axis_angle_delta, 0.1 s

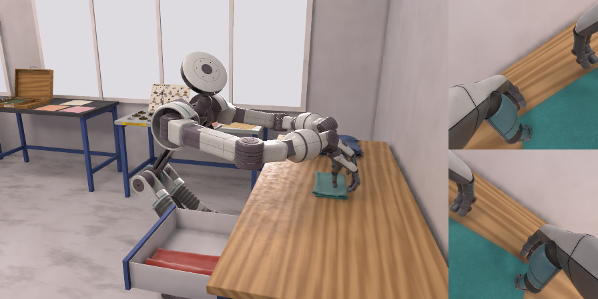R 888 35 855, -10 -2 -100, 98 15 -10, 47, tips 21 24 154, 30 91 155, 6 92 155. L 857 254 856, -9 -1 -100, -98 -15 9, 46, tips 21 -25 153, 30 -92 155, 6 -91 154. Base. Camera 1033 -1717 1587, -38 87 -31, 92 40 0

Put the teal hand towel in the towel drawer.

right position: 0.0 0.0 -0.7; gripper: 4.7; thumb: 0.0 0.0 0.0
left position: -0.1 0.1 -0.7; gripper: 4.6; thumb: 0.0 0.1 0.0; middle: 0.0 -0.1 0.0
base: 0.0 0.0 0.0
